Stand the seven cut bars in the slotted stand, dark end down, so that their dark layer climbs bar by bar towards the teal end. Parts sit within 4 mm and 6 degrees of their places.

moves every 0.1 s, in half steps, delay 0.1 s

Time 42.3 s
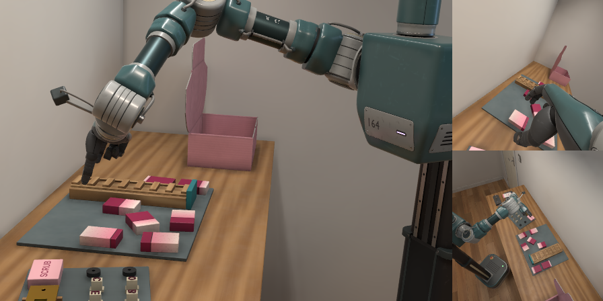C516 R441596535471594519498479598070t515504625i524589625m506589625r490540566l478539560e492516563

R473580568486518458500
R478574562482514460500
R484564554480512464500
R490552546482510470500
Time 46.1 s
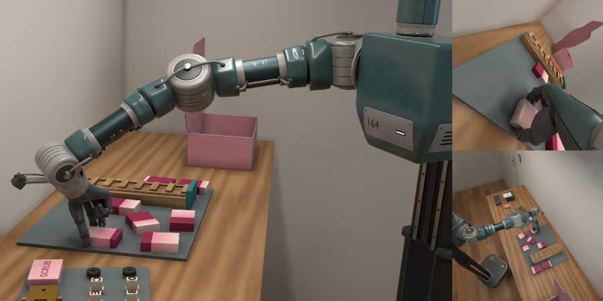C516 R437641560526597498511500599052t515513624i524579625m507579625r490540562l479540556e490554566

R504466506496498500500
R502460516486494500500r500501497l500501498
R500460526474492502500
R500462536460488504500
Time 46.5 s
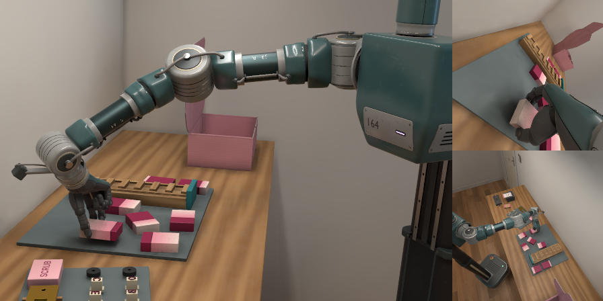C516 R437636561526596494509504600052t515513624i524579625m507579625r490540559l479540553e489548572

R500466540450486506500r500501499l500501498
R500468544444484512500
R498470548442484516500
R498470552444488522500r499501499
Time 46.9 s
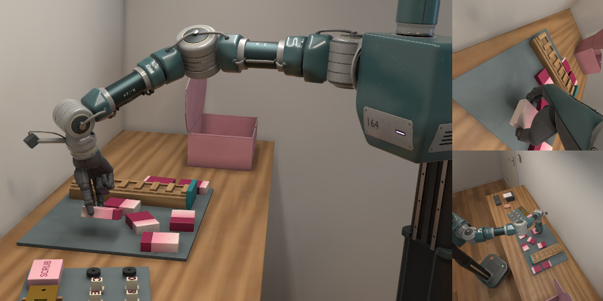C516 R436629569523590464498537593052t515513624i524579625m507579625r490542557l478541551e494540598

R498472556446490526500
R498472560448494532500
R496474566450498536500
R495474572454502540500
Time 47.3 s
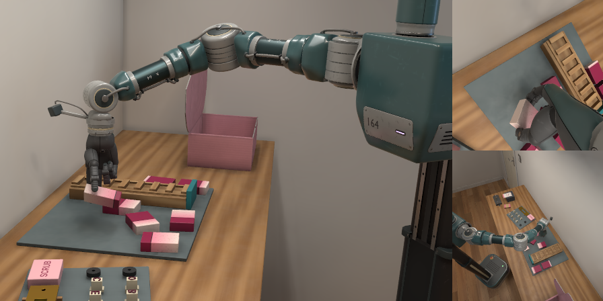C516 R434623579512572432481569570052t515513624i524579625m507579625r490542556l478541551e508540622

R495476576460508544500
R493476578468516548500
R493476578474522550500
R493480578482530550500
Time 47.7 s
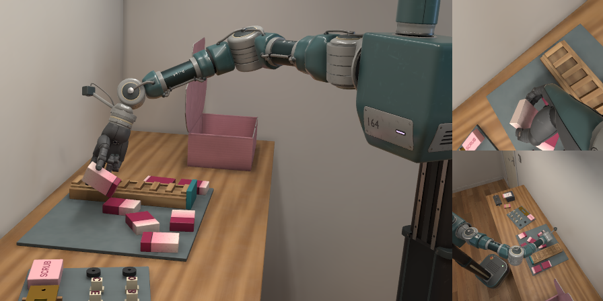C516 R432617594489549413460578549052t515513624i524579625m507579625r490542556l478541551e524542637

R493482576492536548500
R493486572502542544500
R494488562508542536500
R496492544510534524500
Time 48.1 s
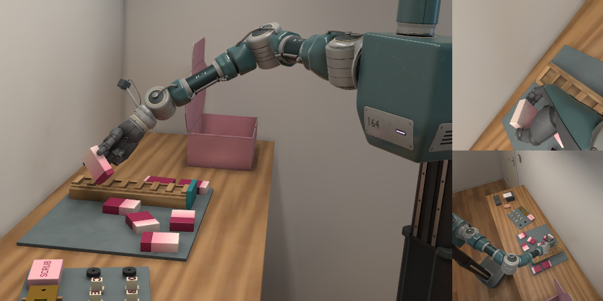C516 R428612611453532418447565555052t515513624i524579625m507579625r490542556l478541551e536540644

R496492524510522514500
R498492512508516508500
R498492508508516508500t503524496r500501500
R498492510508516508500
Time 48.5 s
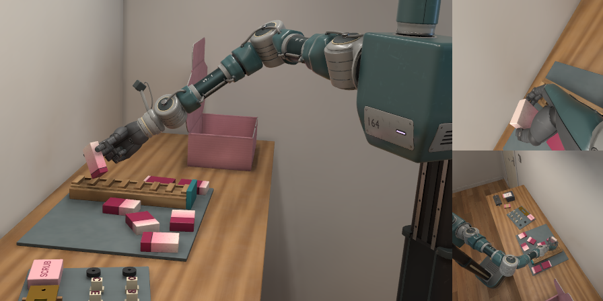C516 R426612619435530430451554569052t515513624i524579625m507579625r490542556l478541551e538539645

R496490514508518508500
R494492522516528510500
R492496528524540510500
R490500528530546508500
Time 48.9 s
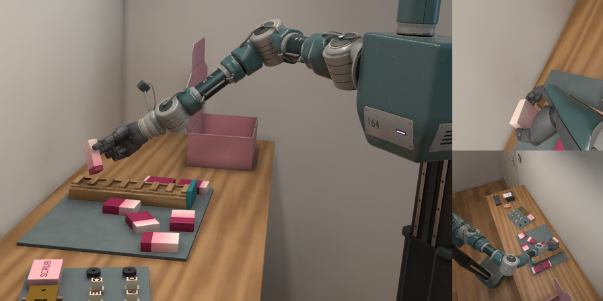C516 R424611624423530444459545580052t515513624i524579625m507579625r490543556l478541551e537538644

R490502524532548504500
R488506518532546500500
R488508514532542498500
R486510510528534496500
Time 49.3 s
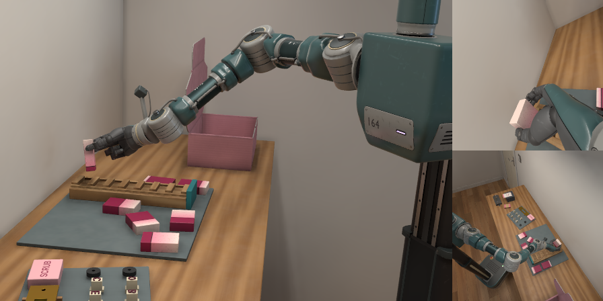C516 R421612631409537480488523597052t516513624i524579625m507579625r490543556l478541551e530543640

R486510508520526496500
R488512504512518498500
R492512500508510500500
R496508498504504500500
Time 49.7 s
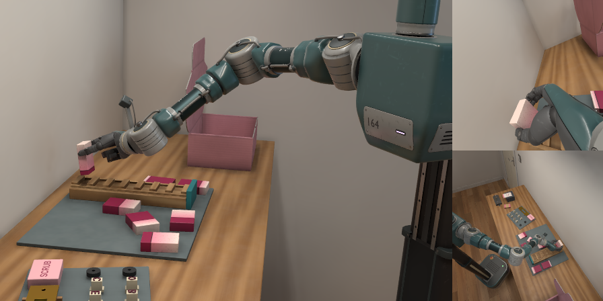C516 R418616634409541505508508599052t516513624i524579625m507579625r490543556l478541551e521550634

R500500500
hold
hold
R502506498500500498500
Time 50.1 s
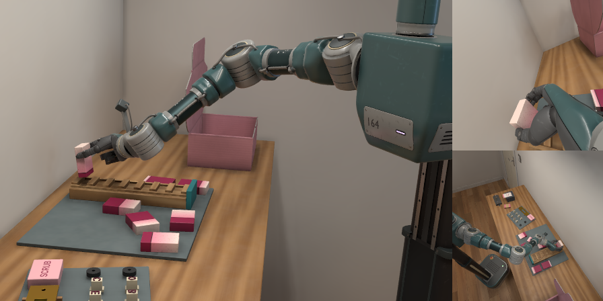C516 R417617634409541507510506599052t516513624i524579625m507579625r490543556l478541551e520551632

R502514498498500498500
R500514500
R498508500
R500506498500500504500
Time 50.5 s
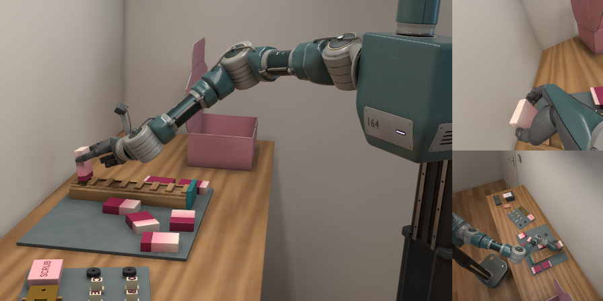C516 R417620634409542507510507599052t516513624i524579625m507579625r490543556l478541551e519552631

R506506498502500508500
R510506502502500510500
R512506502502500510500
R512508500504500512500
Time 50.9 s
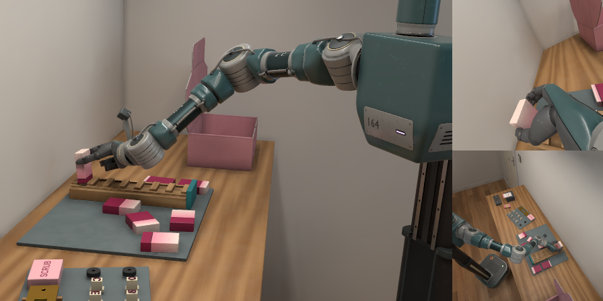C516 R417621634407537507510506599052t516513624i524579625m507579625r490543556l478541551e518554631

R510508498506500512500
R510508494508500510500
R508506492510502508500
R506504492
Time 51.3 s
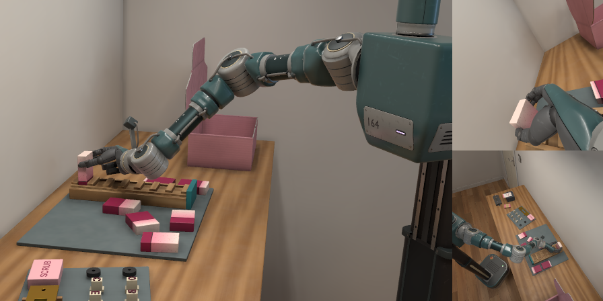C516 R419623634405529509510502600052t516513624i524579625m507579625r490543556l478541551e518556629

R504502496502500502500
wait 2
Rt500519497i499491499m499491498
Rt500506500i500497500m500497500
Rt500499500i500501500m500501500
Rt500499500i500501500m500501500
Rt500499500i500502500m500502500
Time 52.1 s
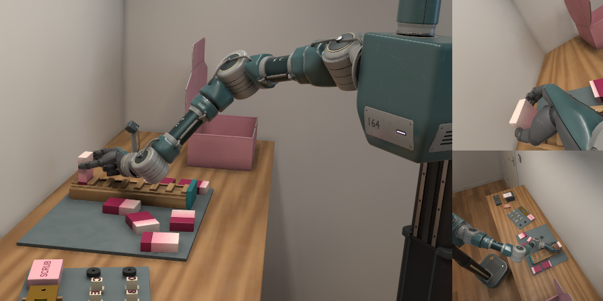C516 R419624633404527510510500599055t516511625i524580625m507580625r490543556l478541551e517558628

R502498498t500498500i500502500m500502500
Rt500497500i500503500m500503500
Rt500498500m500502500
R504494500t499498500i500503500m500503500r500500503l501498502
R512488500494504500500t499496500i499506500m500506500r500498506l501498505
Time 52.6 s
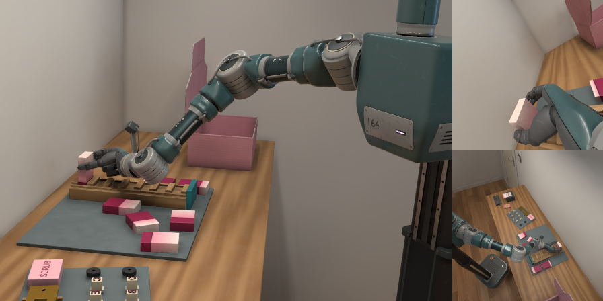C516 R419624633404527509510501600061t516508625i524584625m507583625r490543556l478541551e517558628

R522480498486508502500m499506500r500499504l500499504
R528478490476514504500r500497504l500499503
R530484482466520504500r500498504l500500502
R532488474456526504500
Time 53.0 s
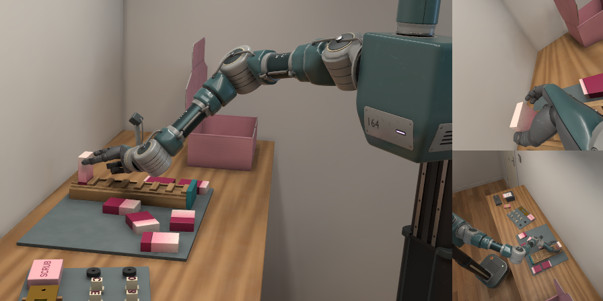C516 R423620632405528513517514597070t515505625i523589625m506589625r490541562l478539555e519555631

R536488466450530504500l501500502
R540490460446532504500r500500502
R544492454444534504500r500501501l500500502
R546494450444536504500l500500502
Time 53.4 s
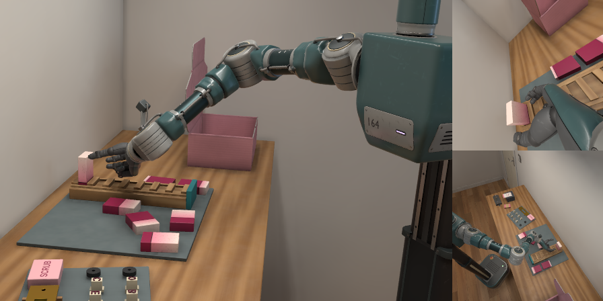C516 R431619625408532523537548579070t515504625i523589625m506590625r490540565l479539558e521551633

R548496444444536502500
R550498442444538502500
R552500438444538502500
R552502434444538500500
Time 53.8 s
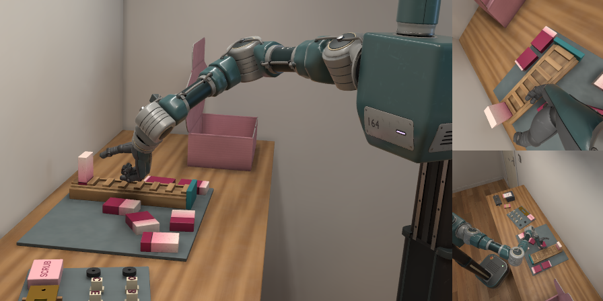C516 R441619614416543533553574541070t515504625i523589625m506590625r490540566l478539559e522548635

R555504432444538498500
R555504432446540498500
R555506430448540498500
R555508430448540496500
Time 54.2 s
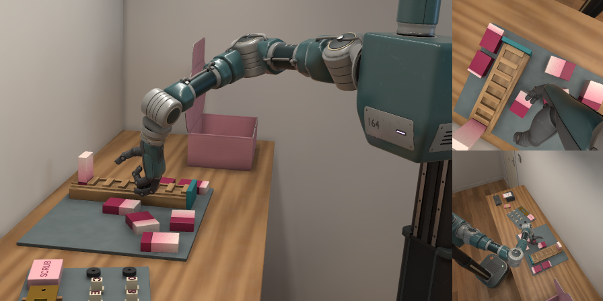C516 R453620600426557536559580493070t515504625i523589625m506590625r490540566l478539559e524546637

R555510430448540494500
R555510428448542494500
R553512428448542492500
R551512430448542490500
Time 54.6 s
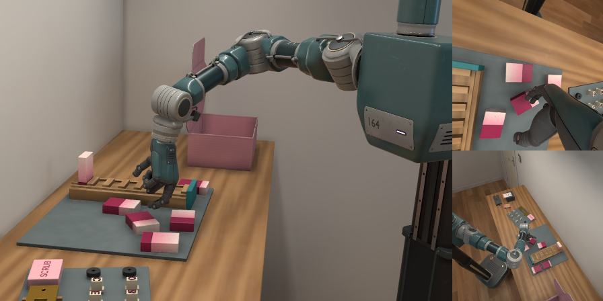C516 R465623585440573531553566447070t515504625i523589625m506590625r490540566l478539559e527544639

R551514432450544488500
R546514434450544486500
R542514438452544484500
R534514446456542484500
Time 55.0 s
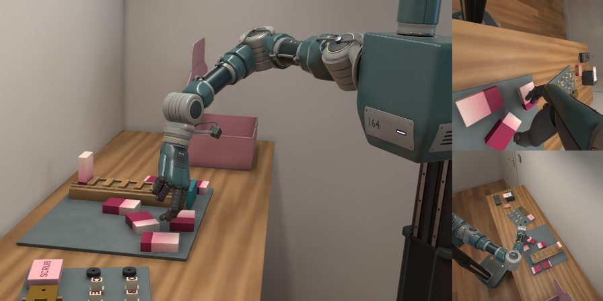C516 R476626570456588519535536413070t515504625i523589625m506590625r490540566l478539559e530542640

R530514454460540484500
R524512460466534486500
R520510466474528488500
R514508472482520490500
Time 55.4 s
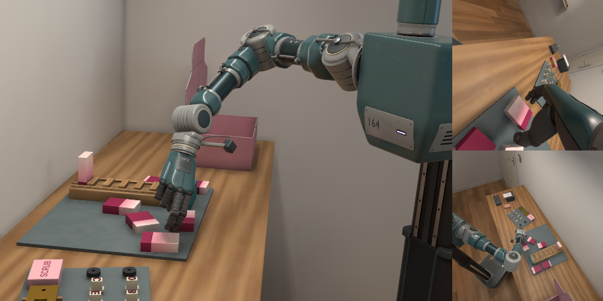C516 R482629560470595504511508401070t515504625i523589625m506590625r490540566l478539559e531542641

R510508478488512494500
R506506486494506498500
hold
hold
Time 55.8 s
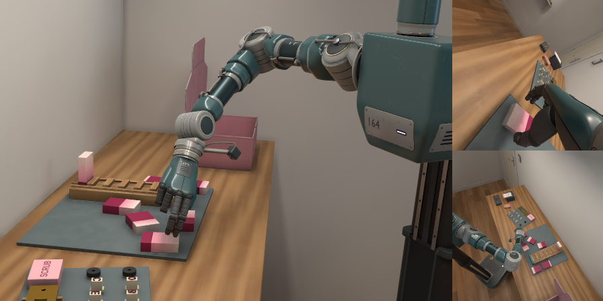C516 R483631556474597499503500400070t515504625i523589625m506590625r490540566l478539559e530543641

R504498498
R502500498
R496512498
R490524496500498500500
R492530496
R496532498
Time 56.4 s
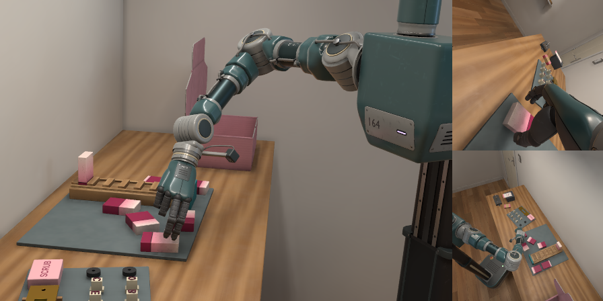C516 R482633556474597499504500400070t515504625i523589625m506590625r490540566l478539559e529545640

R500528498
R502524498t500502500i500497500m500497500
R504516498t500508500i500491500m500492500
R504510498t500511500i500487500m500488500
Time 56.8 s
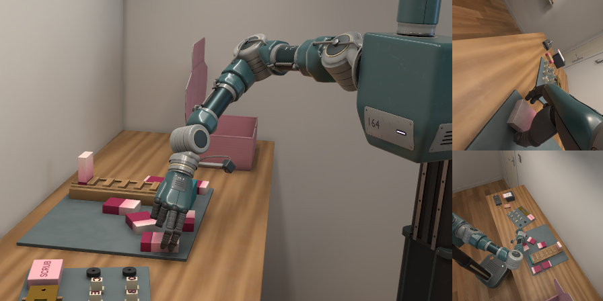C516 R481640556474597499504500400070t515504625i523589625m506589625r490540566l478539559e527548638

R504504498t500511500i500495500m500490500
Rt500503500m500495500
Rt500503500i500498500m500499500
Rt501512499i500492500m500495499r500500498l501500498
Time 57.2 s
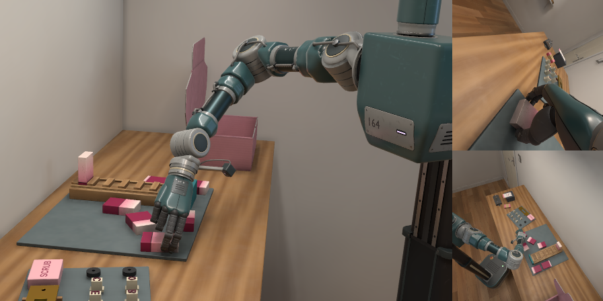C516 R481641556474597499504500400054t515511625i523580625m506580626r490541566l478539559e527549638

Rt501521497i499489499m500490498r500500497
Rt502523496i499489498m500489497l501501497
Rt502525496i499487498m500487497r500500497
R502498498r500500497l501500498
R500488502504494502500l500500498
R496478508510488504500r500500497l500500498
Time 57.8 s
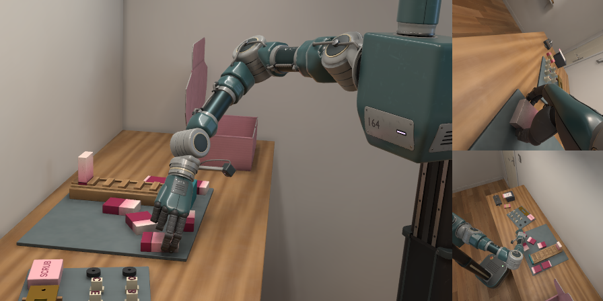C516 R481641556474597499504500400052t515513625i524579625m506579625r490540562l479540556e527549638

R492472514516480506500
R490474520522472508500r500501497l500501498
R486474526528464510500
R482474534534458510500
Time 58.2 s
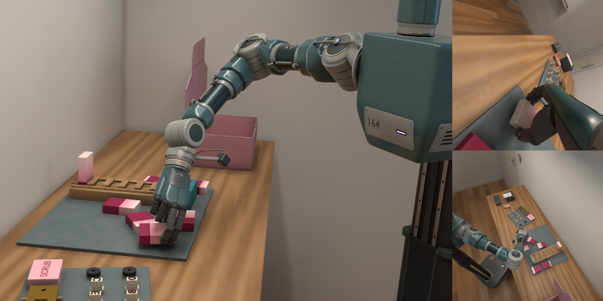C516 R479636560470595505518511402052t515512625i524579625m506579625r490541559l479540554e527547638

R476472540538454512500r500501498l500501498
R472472548542452512500
R466472556544452512500
R462472560544452512500r499501499
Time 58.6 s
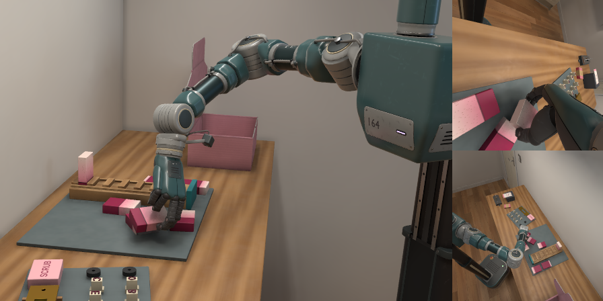C516 R473631569458589518546538420052t515512625i524579625m506579625r490542557l478541551e525547637

R462474564546452510500e486494492
R460474566546454510500
R457474568546454510500
R457476570548454508500
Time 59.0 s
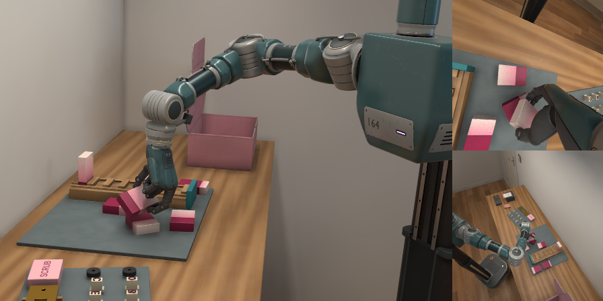C516 R463625583442577528564564457052t515512625i524579625m506579625r489542556l478542551e523547635

R455478570550456508500
R455480570550456508500
R457482570550456506500
R457482570550456504500
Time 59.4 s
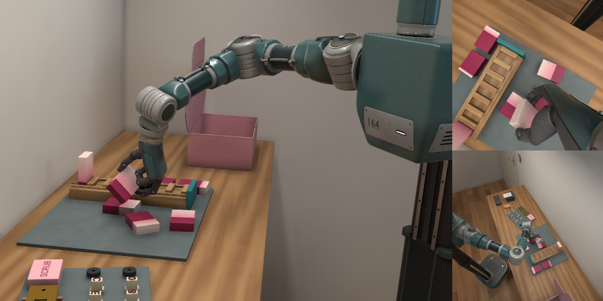C516 R452620598428563530567574505052t515512625i524579625m506579625r489542556l478542551e522547635

R457484568550456504500
R460486566550458504500
R462488562552458502500
R466492560554458500500
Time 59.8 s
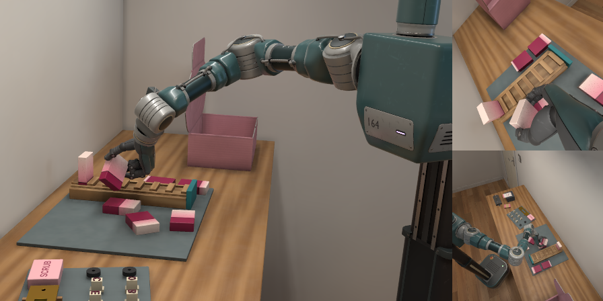C516 R442616613417550526556565551052t515512625i524579625m506579625r489542556l478542551e523547635

R468494556552458500500
R470496552552458498500
R476498546550462496500
R480502536544466496500
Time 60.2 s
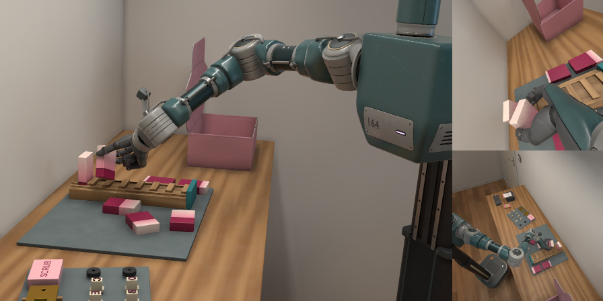C516 R434615625411542517534538586052t515512625i524579625m506579625r489542556l478542551e524547636

R484504528536472498500
R486504522528478498500
R490508518520486498500
R494508512512490498500
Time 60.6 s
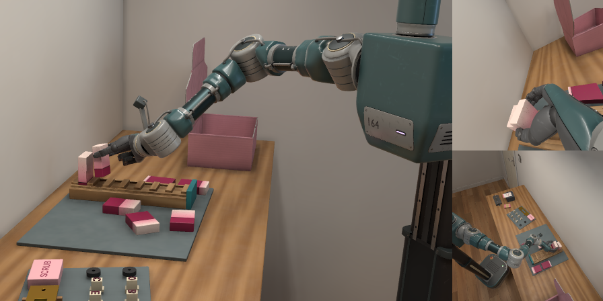C516 R429616631409541509515511598052t515512625i524579625m506579625r489542556l478542551e525548637

R498506504
hold
R504498498
hold
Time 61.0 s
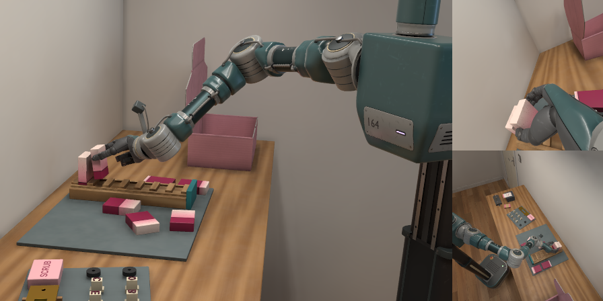C516 R428617633409541507511506599052t515512625i524579625m506579625r489542556l478542551e525549636

R504498500t503524495r500501500
R504504500
R502510500498502500500
R500512500
R498508500t502523496m499489497
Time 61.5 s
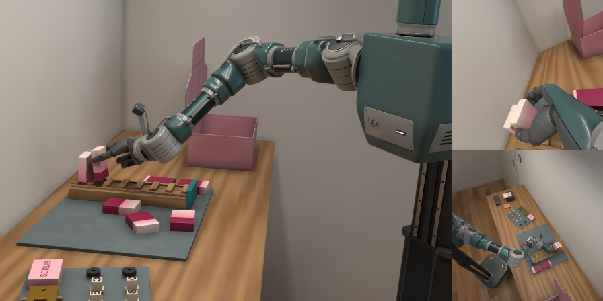C516 R428619633409541508511507599052t516512624i524579625m506579625r490543556l478542551e524549636

R500506498500500504500
R504506498500500508500t502522497i499488499
R508506500500500510500t502521497i499489499
R510506502502500510500m500490498
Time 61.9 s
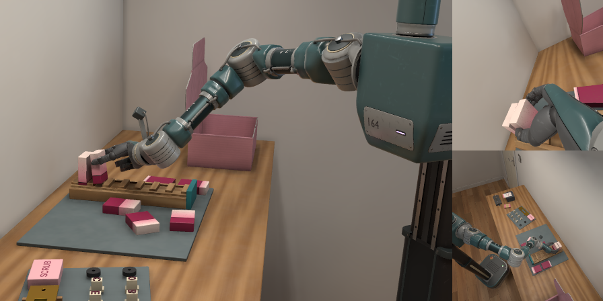C516 R427621633408538508511507599052t516512624i524579625m506579625r490543556l478542551e523551635

R512506502504500512500t501521497
R512506498506500512500
R510508494508500510500
R508508490510500508500
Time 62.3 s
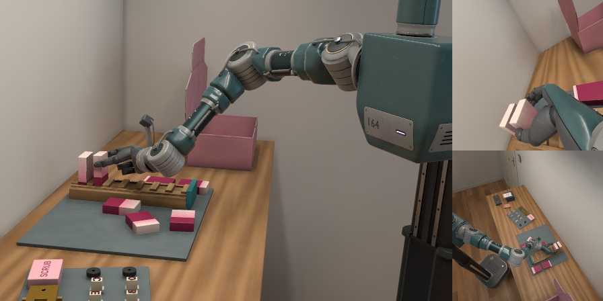C516 R429622633405530509511505599052t516512624i523579626m506579625r490543556l478542551e523553634

R506504492508500506500
hold
hold
hold
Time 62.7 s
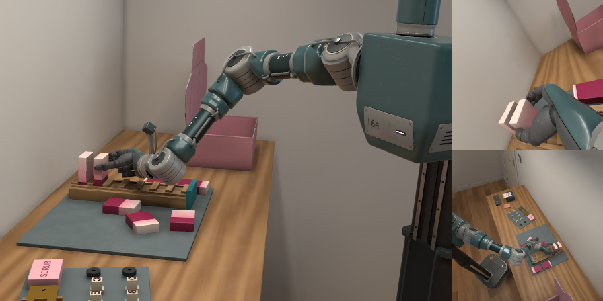C516 R430623632404527510510501599052t516512624i524579626m506579625r490543556l478542551e521555633

Rt501511499i500494499m500495499
Rt499500500i500500501m500499500
Rt500499500i500501500m500501500
Rt500499500i500502500m500502500
Rt500499500i500502500m500502500
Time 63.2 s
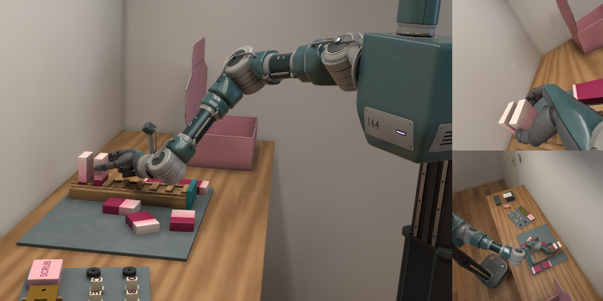C516 R430623632404527510510501599056t515510624i524580626m506580626r490543556l478542551e521555633

Rt500498500i500503500m500503500
Rt500497500i500503500m500503500
Rt500498500m500503500r500499501l500499501
R508496498498504498500t500496500i500505500m500505500r500500503
R518494496494510494500t500496500i500506500m500506500r500499504l501498505
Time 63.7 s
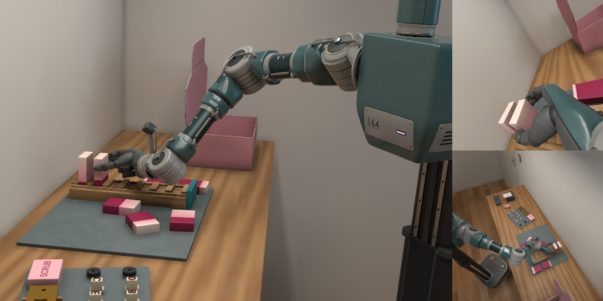C516 R430623632404527510511501599062t515507624i524584626m506584625r490543557l478541551e521555633

R526492490490518488500t500497500r500499503l501499504
R528494484486526484500r500498506l501498504
R532494478482534478500l500500504
R538496472476540474500r500499504l500500504
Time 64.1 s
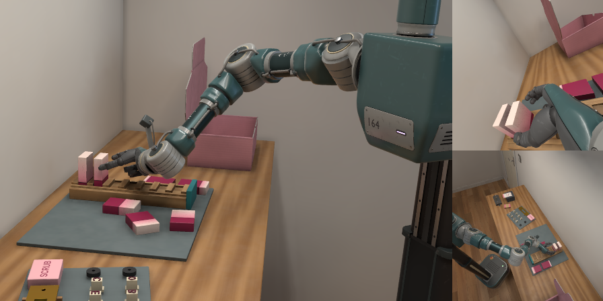C516 R435623630410538522526507596070t515504624i524589626m506589625r490541562l479539556e521554633

R546496464472544472500r500500502
R554498458470546470500r500500502e480494484
R560498452468546468500
R564498450466546468500
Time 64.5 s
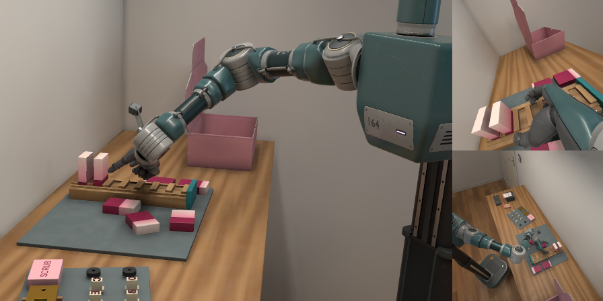C516 R446623624431561538558516580071t515504624i524589626m506589625r490541566l478539559e518553631

R566502448462546470500
R568504449460544470500
R568506449458542470500
R568506451458540472500
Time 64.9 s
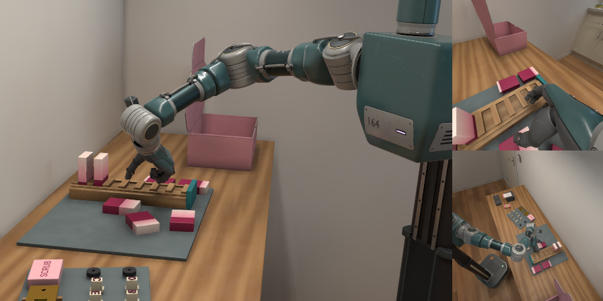C516 R461625613460584535583518552071t515504624i524589626m506589625r490541566l478539559e516552629

R566506454456538472500
R564508456452536472500
R558510462450534474500
R550510470450528478500
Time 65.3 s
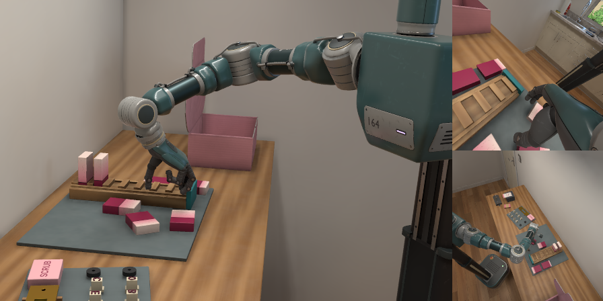C516 R476627602486598512597511522071t515504624i524589626m506589625r490541566l478539559e519551632

R542510478454524482500
R534510484460518486500
R526510488468512490500
R520510492478508492500
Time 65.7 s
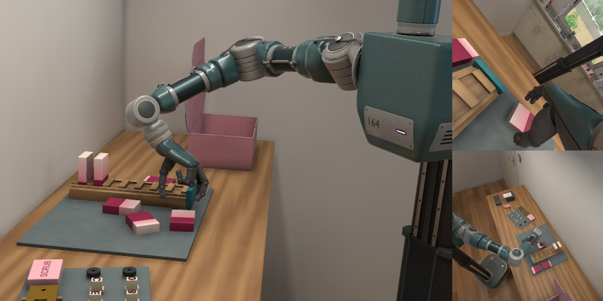C516 R484629596499598482600502505071t515504624i524589626m506589625r490541566l478539559e524548636

R514508496488506496500
hold
hold
hold
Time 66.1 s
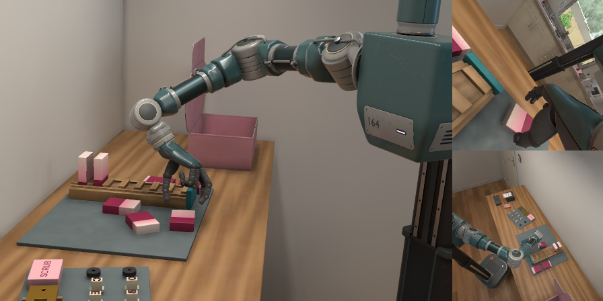C516 R486631595500597475600500501071t515504624i524589626m506589625r490541566l478539559e525548637

hold
hold
R504500498
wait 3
R502512492500498498500
R500526488
R500534488
